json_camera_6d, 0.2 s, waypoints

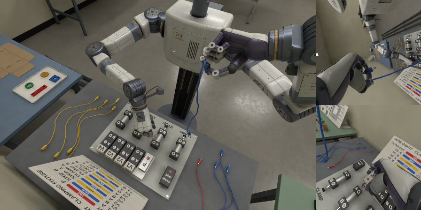R -19 122 744, 32 54 78, -1 82 -57, 20, tips 15 22 124, 15 71 126, 6 44 74, -10 40 66, -21 39 60. L 113 -87 410, -79 54 29, 34 78 -53, 1, tips 19 -36 106, 18 -60 106, 6 -46 63, -11 -43 56, -22 -42 51. Base. Camera 897, 3 -57 -82
{"right": {"position": [-0.019, 0.122, 0.744], "rotation": [0.949, -0.174, -0.265, -0.008, 0.823, -0.567], "gripper": 0.020, "thumb": [0.015, 0.022, 0.124], "index": [0.015, 0.071, 0.126], "middle": [0.006, 0.044, 0.074], "ring": [-0.010, 0.040, 0.066], "little": [-0.021, 0.039, 0.060]}, "left": {"position": [0.113, -0.087, 0.410], "rotation": [0.510, 0.315, 0.800, 0.343, 0.779, -0.525], "gripper": 0.001, "thumb": [0.019, -0.036, 0.106], "index": [0.018, -0.060, 0.106], "middle": [0.006, -0.046, 0.063], "ring": [-0.011, -0.043, 0.056], "little": [-0.022, -0.042, 0.051]}, "base": [0.000, 0.000, 0.000]}

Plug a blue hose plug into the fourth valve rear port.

{"right": {"position": [-0.005, 0.127, 0.743], "rotation": [0.921, -0.154, -0.357, -0.077, 0.827, -0.557], "gripper": 0.020, "thumb": [0.015, 0.022, 0.125], "index": [0.015, 0.071, 0.126], "middle": [0.006, 0.044, 0.075], "ring": [-0.010, 0.040, 0.066], "little": [-0.021, 0.039, 0.060]}, "left": {"position": [0.113, -0.087, 0.410], "rotation": [0.510, 0.315, 0.801, 0.343, 0.779, -0.525], "gripper": 0.000, "thumb": [0.020, -0.046, 0.101], "index": [0.020, -0.049, 0.100], "middle": [0.006, -0.046, 0.063], "ring": [-0.011, -0.043, 0.055], "little": [-0.021, -0.042, 0.051]}, "base": [0.000, 0.000, 0.000]}
